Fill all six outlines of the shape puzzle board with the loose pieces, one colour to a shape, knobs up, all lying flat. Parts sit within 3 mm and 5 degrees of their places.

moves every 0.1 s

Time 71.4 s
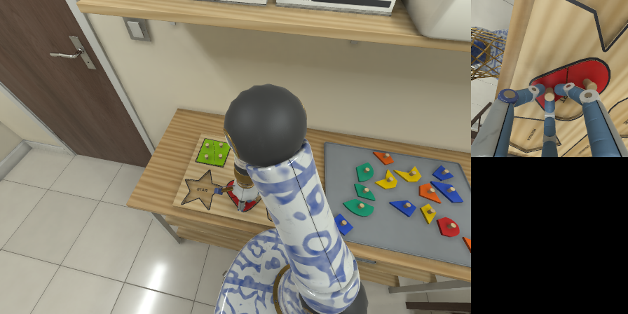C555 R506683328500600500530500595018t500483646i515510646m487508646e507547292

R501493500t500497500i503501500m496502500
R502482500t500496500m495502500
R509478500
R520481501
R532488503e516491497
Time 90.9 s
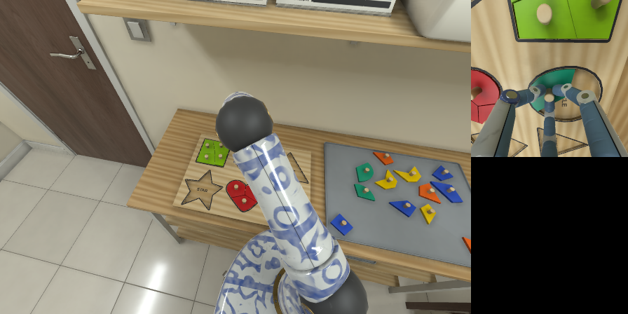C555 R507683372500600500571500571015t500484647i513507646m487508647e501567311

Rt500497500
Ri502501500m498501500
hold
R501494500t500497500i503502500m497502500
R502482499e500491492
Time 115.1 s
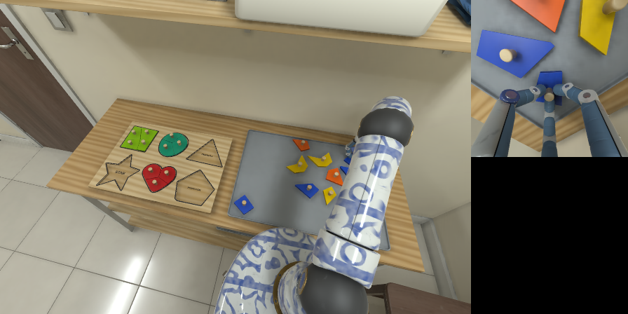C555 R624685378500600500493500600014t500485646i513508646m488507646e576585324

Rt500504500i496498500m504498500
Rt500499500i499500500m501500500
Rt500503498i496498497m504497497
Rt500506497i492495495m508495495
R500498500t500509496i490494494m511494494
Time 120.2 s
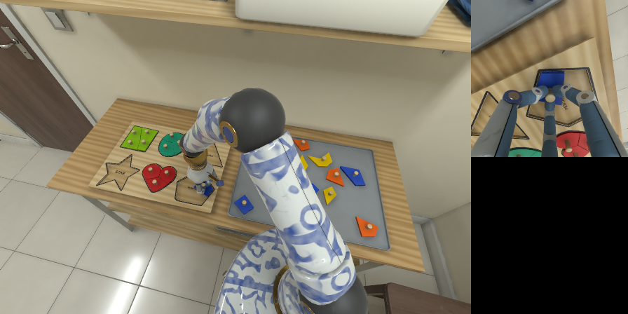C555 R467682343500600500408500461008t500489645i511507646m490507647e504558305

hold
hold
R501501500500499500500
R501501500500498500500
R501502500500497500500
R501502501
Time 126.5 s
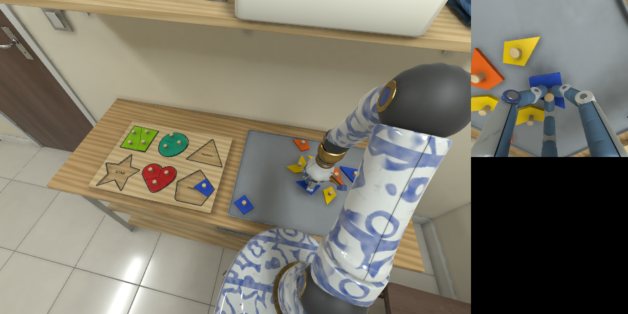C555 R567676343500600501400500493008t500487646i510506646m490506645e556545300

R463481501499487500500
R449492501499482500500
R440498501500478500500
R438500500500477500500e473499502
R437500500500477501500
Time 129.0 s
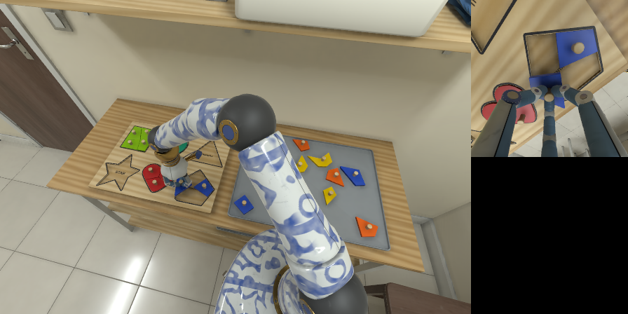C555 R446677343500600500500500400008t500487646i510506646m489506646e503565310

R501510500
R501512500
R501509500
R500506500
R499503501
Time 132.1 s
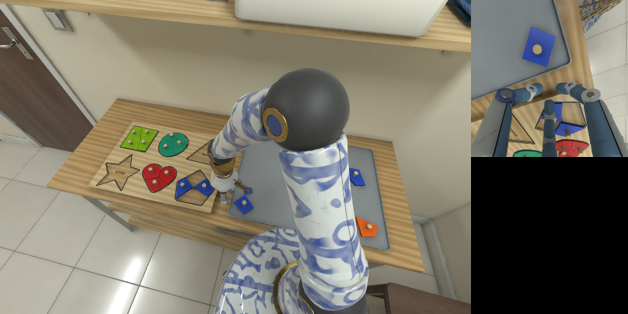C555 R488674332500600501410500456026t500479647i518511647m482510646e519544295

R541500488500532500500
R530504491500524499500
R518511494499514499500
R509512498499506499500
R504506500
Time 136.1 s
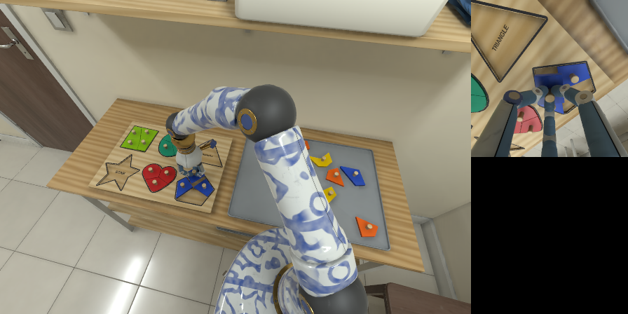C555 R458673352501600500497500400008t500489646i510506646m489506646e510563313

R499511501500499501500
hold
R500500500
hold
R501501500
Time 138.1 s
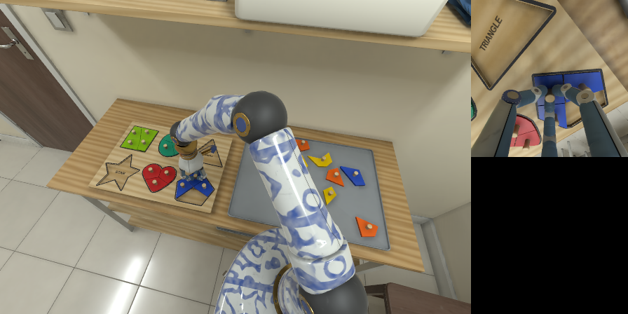C555 R458683354500600500501500400012t500487646i512507646m487507646e509568316

Rt500496500i503502500m497502500
Rt500497500
Ri502501500m498501500
hold
R500498500t500496500i503502500m497501500
R501488500t500494500i504502500m496502500
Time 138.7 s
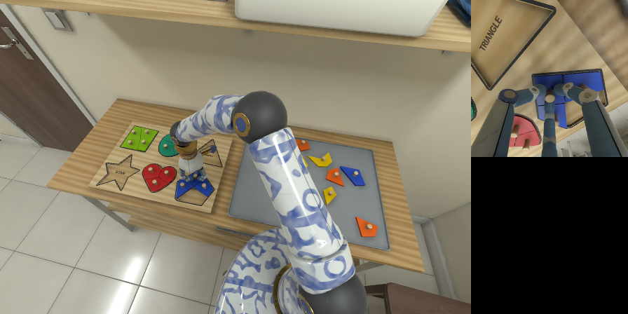C555 R458683354500600500501500400018t500484646i514508646m485509646e509568316

R505478500500501500500m498501500
R518478500500504500500t500498501m499501501
R532484501500507500500
R548491501500510500500e524479491
R559496501500512500500
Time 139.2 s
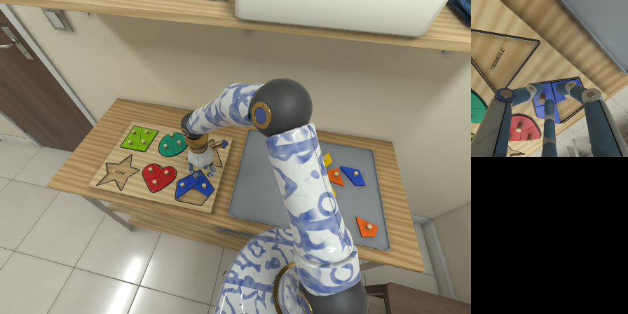C555 R471674354499600500492500400026t500479647i518510646m482511647e517559312

R564499501500513499500
R565500502499514499500
R564500502499514500500
R564500501500514500500
R564500501500513499500
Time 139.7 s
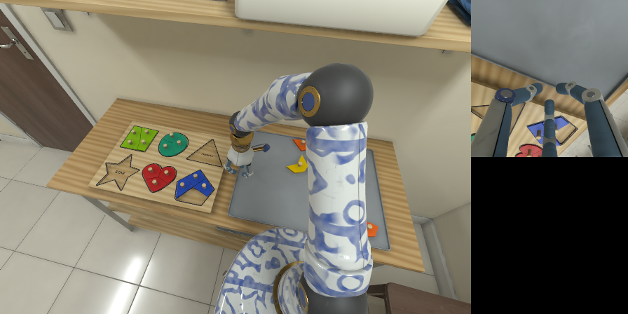C555 R505674355499600501467500406026t500479647i518510646m482511647e534551309

R565499502499513499500
R564500502499514500500
R564500501500514500500e526496494
R564500501500513499500
R563499502500513499500
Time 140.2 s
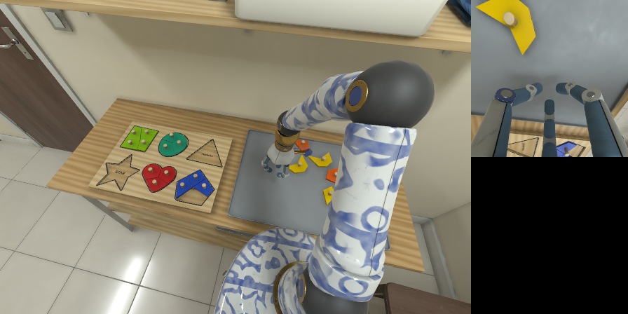C555 R540674356499600500445500417026t500479647i518510646m482511647e550548305

R564500502500514500500
R564500501500514500500
R564500502500514499500
R564500502500513499500
R564500502500513499500
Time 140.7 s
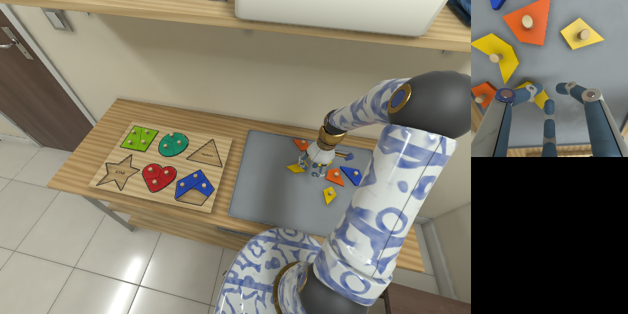C555 R574674357500600500426500433026t500479647i518510646m482511647e566551303

R564500502500514500500
R564500502500514500500e524513501
R564500502500513499500
R559500502500512499500
R551501501500511499500
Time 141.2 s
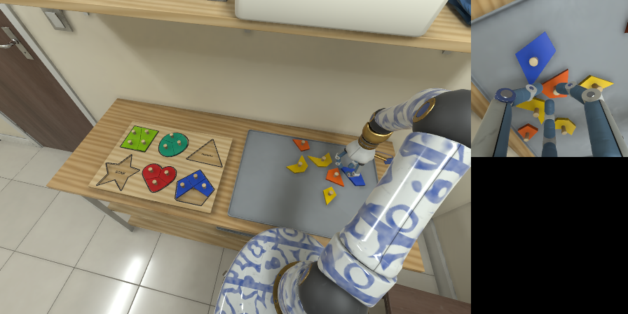C555 R605674358499600500413499451026t500479647i518510646m482511647e580559304

R534508500501508499500
R518513500501504499500
R507510501
hold
hold
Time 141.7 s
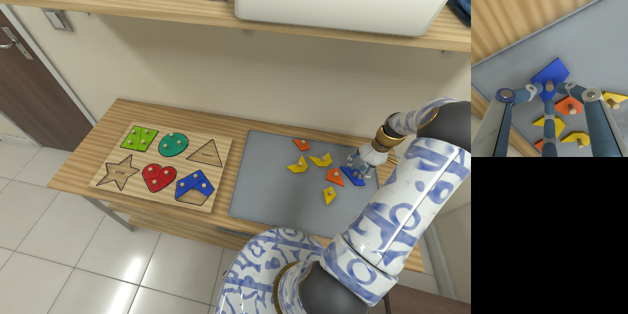C555 R618678359500600500408500460026t500479647i518510646m482511647e585564305

hold
R500506499
R501513499t500502500i499500501m502499500
R501515499t500504499i497499499m504497498
R500513500t500502500i499500501m502499500
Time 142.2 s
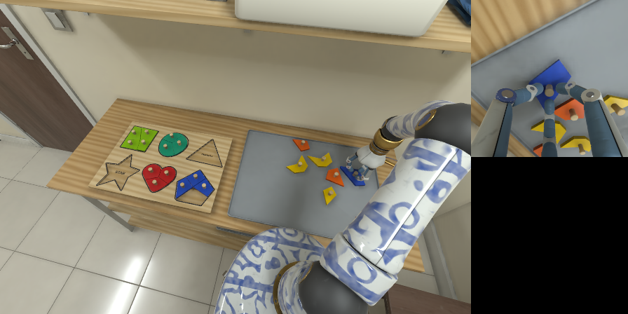C555 R618682358500600500408500460025t500480647i518510647m482510647e586566306

R500508499t500505500i496498500m504498500
hold
Rt500505500i495497500m504498500
Rt500505500i496497500m504497500
Rt500505500i496497500m504497500
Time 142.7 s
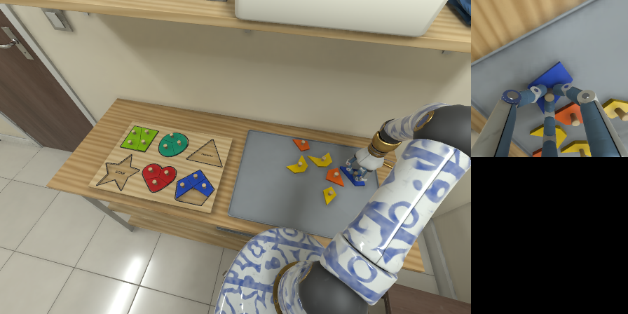C555 R618684358500600500408500460012t500487647i512507647m488507647e587567306

Rt500503500i495497500m502499500
Rt500502498i496498498m504498498
Rt500506496i493496495m508495495
Rt500508496i491495494m511494494
R500498500t500506497i493496495m508495495
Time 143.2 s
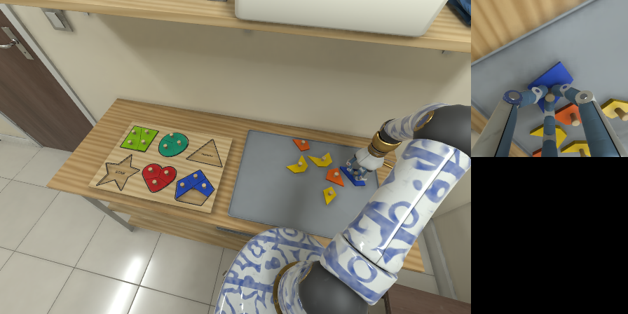C555 R618684358500600500408500460009t500488646i511506646m489506647e587567306

R500488500i493496496
R498477500
R490470499500499500500
R479470497500497500500
R462480494499494500500
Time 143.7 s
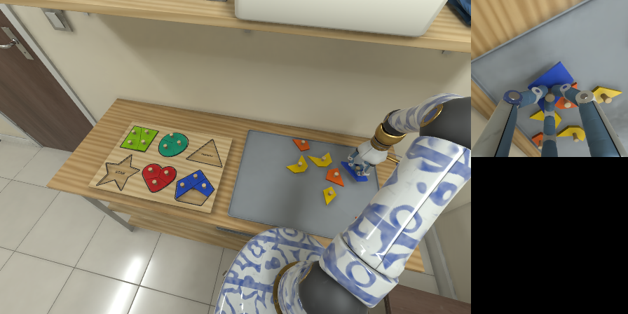C555 R616675358500600501409501459009t500488646i511506646m489506646e582559302

R448492492499491501500
R441498492500490501500
R438499491500490500500t500507497i492496496m508495496
R437500490499489500500i491495495m509495495
R438500490499489501500t500508496i490495494m510494494e470487498
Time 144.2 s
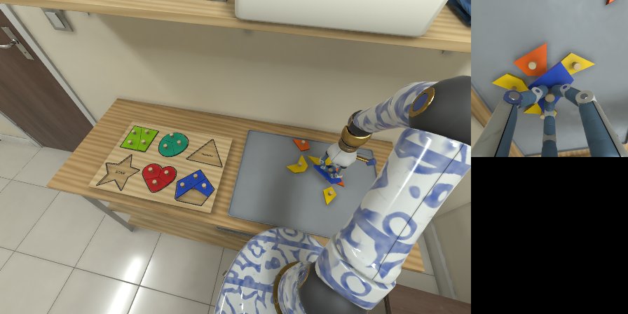C555 R584671353501600500418501443008t500489646i511506646m489506646e568549299

R438500490500490501500i490494494e470488498
R437499490500490500500
R437499491499490500500
R437500491499489501500
R438500491500489501500
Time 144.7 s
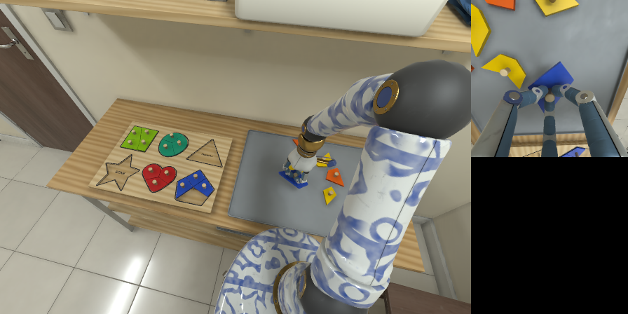C555 R553671348501600500429501429008t500489646i511506646m489506646e552543298

R438500490500490501500
R438499491500490500500
R439500491500490500500
R438500491500489501500
R438500491499490501500
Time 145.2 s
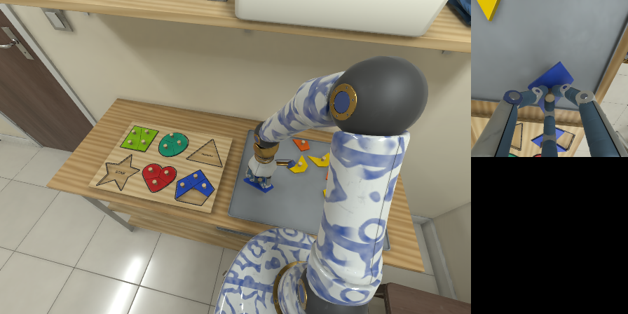C555 R516671343501600501446501416008t500489646i511506646m489506646e538543299

R438499491499490501500
R438500491500489501500e469506503
R438500491500489501500e468508502
R437500491500490500500e470510504
R438500491500490500500e470512505
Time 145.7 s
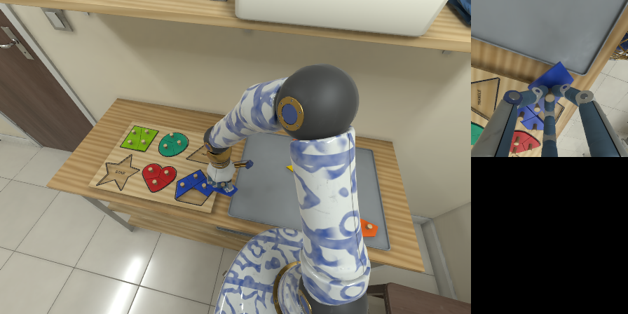C555 R483671337501600500463500407008t500489646i511506646m489506646e521547301

R439500491500490501500
R447503492500491501500
R458507494500493501500
R475513496501496501500
R489516498501498501500
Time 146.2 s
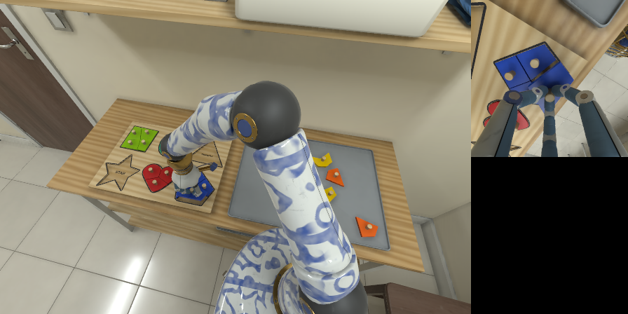C555 R458673334500600500476500403008t500489646i511506646m489506646e508555304

R497511500
hold
hold
hold
R501505500
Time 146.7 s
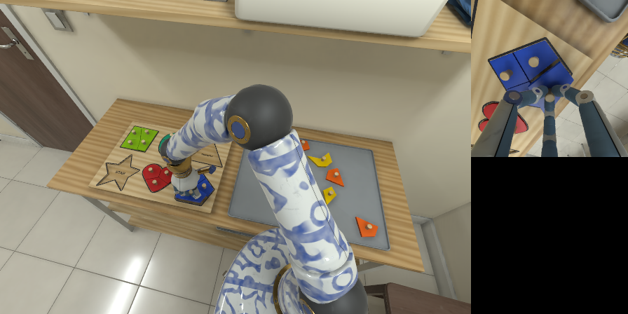C555 R457677333500600500477500403008t500489646i511506646m489506646e506557305

R501510501500499500500
R500511501i490495495m510493494
R500509500
R500507500
R501505500
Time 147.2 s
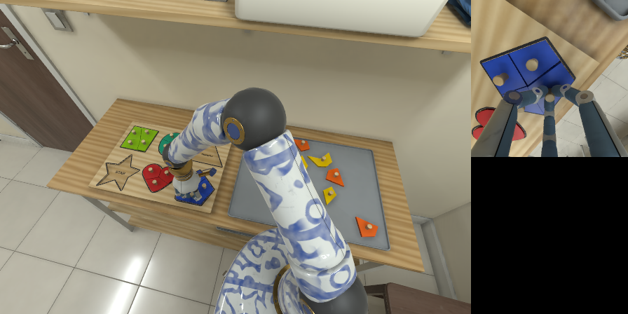C555 R457682334500600500478500402008t500489646i511506646m489506646e505559307

hold
hold
hold
R500500500t500504498i495497497m505496497
Rt500501500i499500500m501500500
Rt500499500i501501500m499500500
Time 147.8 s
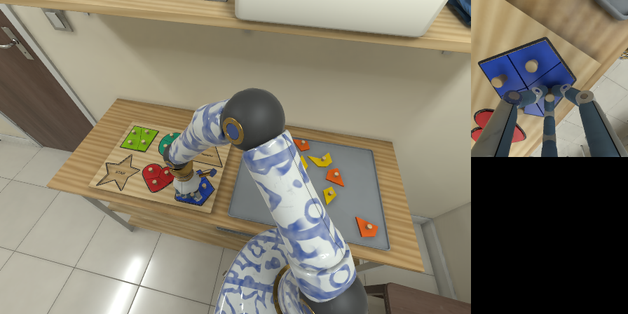C555 R457683334500600500478500402009t500488646i511507646m489506646e505560307

R500500500t500498500i501501500m499501500
Rt500498499i502501499m498501499
Rt500497500i502501500m498501500
Rt500497500i503502500m497502500
Rt500497500i502501500
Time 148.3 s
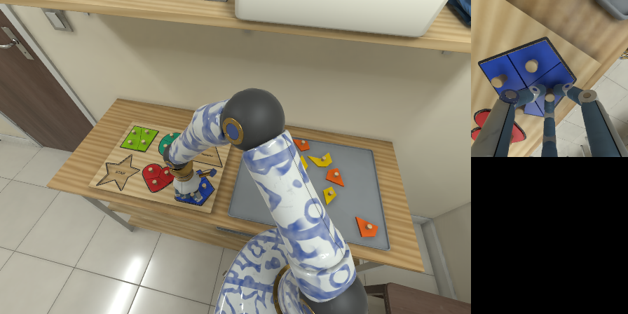C555 R457683334500600500478500402016t500484646i514508646m486508646e505560307

Rt500498500i502501500
hold
R501493500t500496500i503502500m497502500
R502482500500501500500
R511477500500503500500
R525480499500506500500
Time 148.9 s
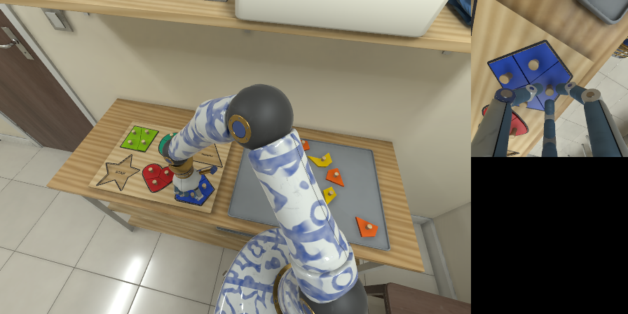C555 R459677334500600501476500403025t500479646i517510646m482510646e508556305

R540488499499509500500
R554494499499513500500
R562498499500514500500
R564500499500515499500
R565500499499515499500
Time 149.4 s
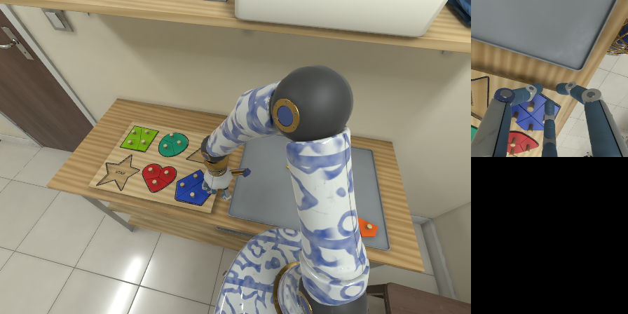C555 R483674333499600501458500409026t500479646i518511646m482511646e523546300

R565500498499515499500e526488490
R564500497500515500500
R563500496500515499500
R564500496500515499500
R564499495500516499500
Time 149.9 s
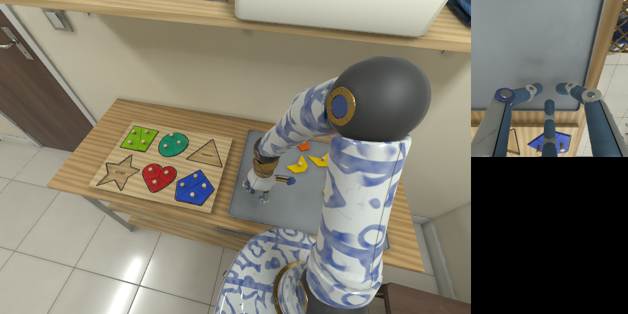C555 R522674332499600501432500427026t500479646i518511646m482511646e538541295

R564499493499516499500
R564500492499515500500
R563500490500515500500
R563500488500515499500
R563500487500515499500
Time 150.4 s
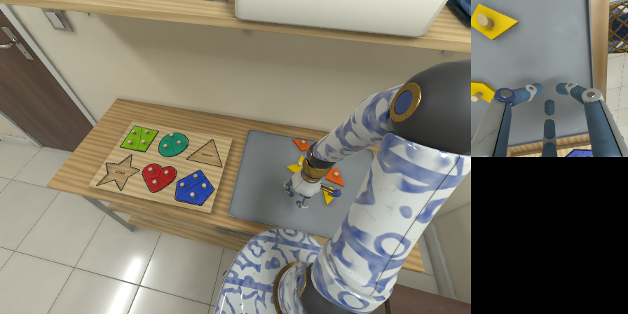C555 R552674328499600500415499447026t500479646i518511646m482511646e554539290

R562500485500515499500
R561499481500515499500
R560499477499516499500e521502488
R558500474499515499500e521503489
R558500473500515499500e523504488
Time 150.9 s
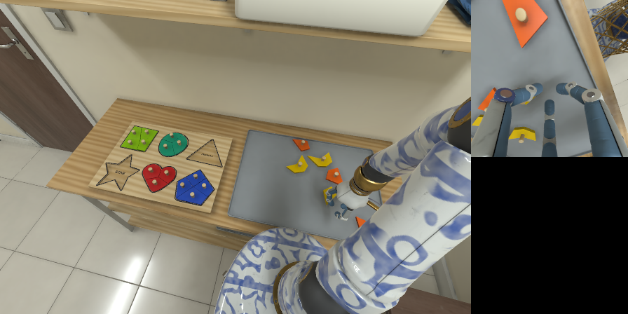C555 R589674317499600500403499475026t500479646i518511646m482511646e568540283

R555500473500514499500
R550500475500513499500
R539504481500510499500
R524511488500506499500
R511513495499503500500
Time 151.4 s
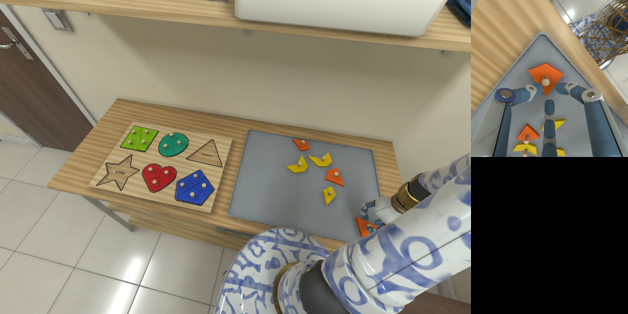C555 R612676305500600500400500495026t500479646i518511646m482511646e580543279

hold
R500501500500500499500
hold
hold
R502507501
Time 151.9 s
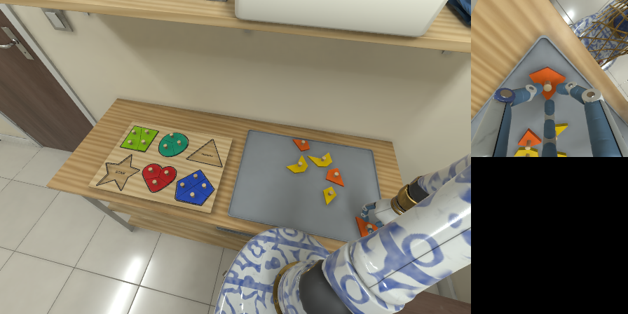C555 R613678305500600500400500496026t500479646i518511646m482511646e581544280

R503513501t500502500i499499500m501499500
R502515501t500502499i497498499m503498499
R501513500t500501500i499499500m501499500
R500508500t500504501i497498501m504498501
Rt500503501m503498501
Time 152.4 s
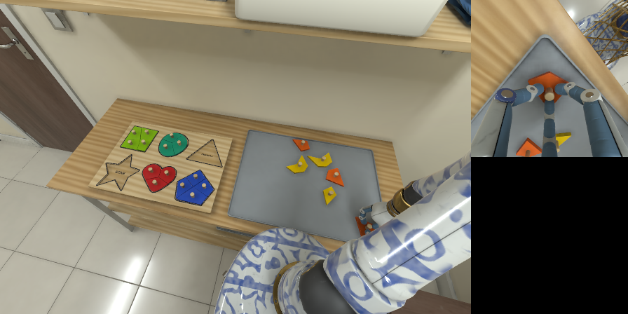C555 R614684305500600500400500496022t500481646i516509646m484509647e586549283

R499500500t500504500i497498500m504498500
Rt500505500i495497500m505497500
R500500500t500505500m505497500
Rt500505500i496497500m505497500
Rt500501499i498499498m503498498
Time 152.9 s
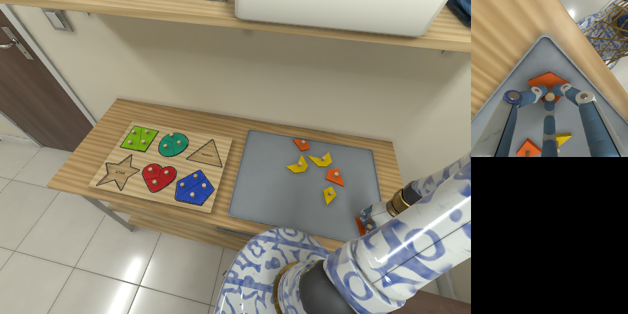C555 R613684305500600500400500496011t500487647i512507647m489507648e586549283

Rt500504497i493496496m507496495
Rt500507496i490494494m511494493
R500498500t500509496i489494494
R500487500
R498476501
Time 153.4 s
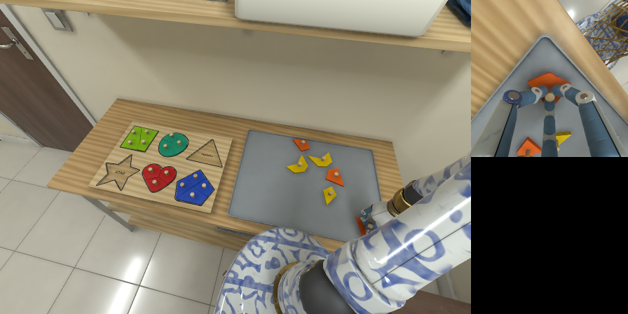C555 R613682305500600500400500496008t500488646i511506646m490506646e584547282

R491470505500501500500t500507496
R481470512500503500500
R466481521500505500500
R453492528500507500500
R446499532500508501500
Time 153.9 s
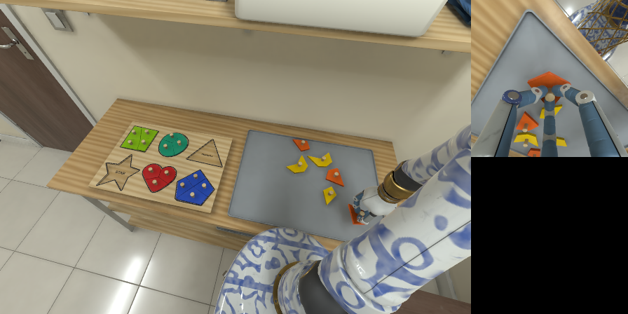C555 R603671312501600500400501502008t500488646i511506646m490506646e570539281

R445500533500509501500
R445500533500509500500
R445500533500508500500e470501519
R444500533500508501500
R445500533500508501500
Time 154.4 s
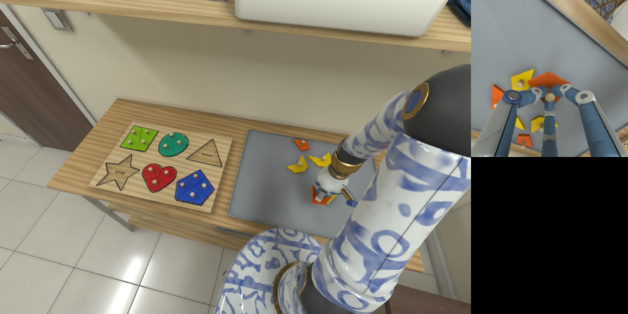C555 R570671331501600500402501519008t500488646i511506646m490506646e555539290

R445500533500508501500
R445500533500508500500
R444500534501509500500
R444500533501509500500
R445499533501508501500
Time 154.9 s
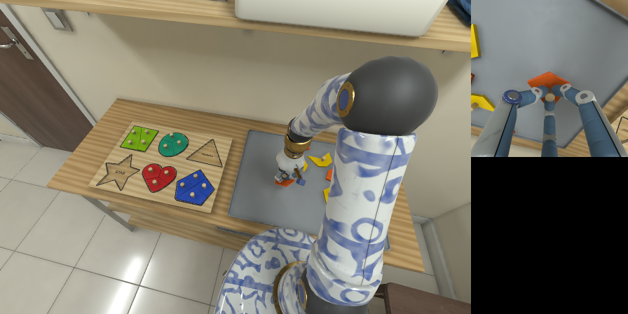C555 R540671349501600500406501534008t500488646i511506646m490506646e540543300

R445499534500508501500
R445500534500508501500
R445500533501509500500e468518516
R444500533501509500500e467520515
R444500533501508500500e469524516
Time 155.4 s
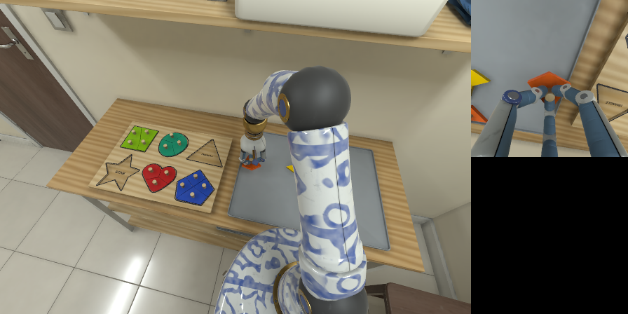C555 R513671365501600499412501547008t500488646i511506646m490506646e524553309

R445500534501508501500e471527516
R445500534501508501500
R445500534501508500500
R446501533501508500500
R452503529501507501500
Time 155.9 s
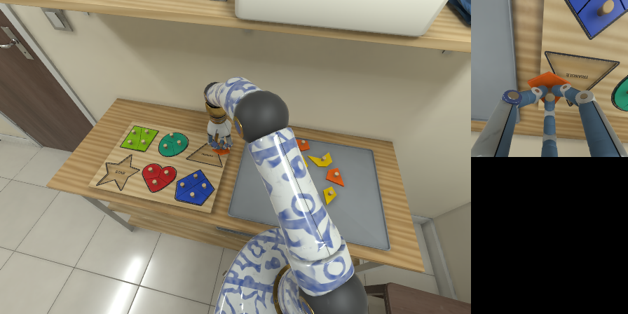C555 R480671384501600499421501561008t500488646i511506646m490506646e508571318

R461507524501506501500
R477513515
R490517508
R498511503
hold
